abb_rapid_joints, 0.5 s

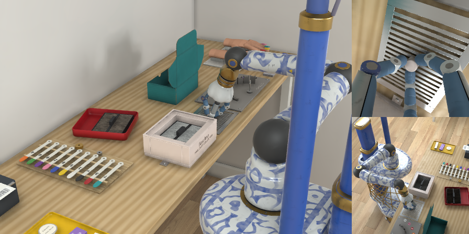R joints 102 81 94 114 93 -68 18, 445 -307 21, 39 -3 -92, -92 7 -39, 17, tips 0 -15 147, 16 8 146, -15 8 146. Torso joints 454. Base. Camera -359 961 815, 53 -70 -47, -80 -59 -2
MoveAbsJ [102.4,80.9,93.5,114.3,92.8,-67.7,18.0], vmax, fine, tool0;
g_MoveTo 16.8;
Set_thumb [0.0,-15.1,146.6];
Set_index [15.5,7.8,146.3];
Set_middle [-14.8,7.9,146.4];
Set_torso [454.0];
Set_base [0.0,0.0,0.0];

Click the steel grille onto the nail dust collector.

MoveAbsJ [102.3,81.2,95.1,114.1,93.2,-69.3,17.9], vmax, fine, tool0;
g_MoveTo 46.8;
Set_thumb [0.0,22.3,116.8];
Set_index [-31.0,-17.7,92.1];
Set_middle [30.2,-17.6,93.2];
Set_torso [455.5];
Set_base [-0.1,0.0,0.0];
